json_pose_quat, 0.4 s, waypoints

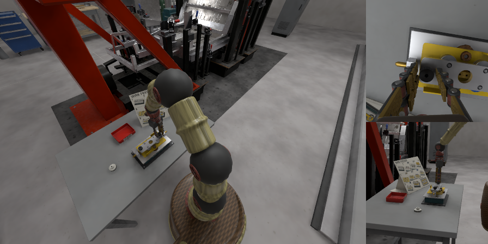R 557 -83 130, 0 0 -100, -27 96 0, 36. Base. Camera 35 140 922, 47 -42 -77, -66 -75 0
{"arm": {"position": [0.557, -0.083, 0.130], "rotation": [0.000, 0.134, -0.991, 0.002], "gripper": 0.036}, "base": [0.000, 0.000, 0.000]}

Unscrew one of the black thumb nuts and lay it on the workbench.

{"arm": {"position": [0.557, -0.084, 0.131], "rotation": [-0.002, 0.030, -1.000, 0.005], "gripper": 0.019}}
